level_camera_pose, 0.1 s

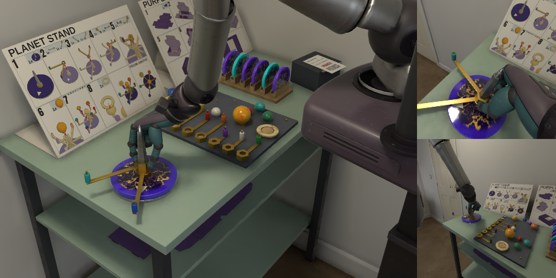R -154 701 949, -17 94 -28, -86 0 51, 17, tips 15 24 124, 15 66 126, 7 45 63, -10 44 55, -22 42 51. Base. Camera 764, 0 56 83, 100 0 0
R461675487483594472414500551017t500500500i500500500m500500500r500500500l500500500 B500500500

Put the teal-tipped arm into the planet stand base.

R461675487483594472414500551024t500494500i500508500m500499503r500499502l500499502
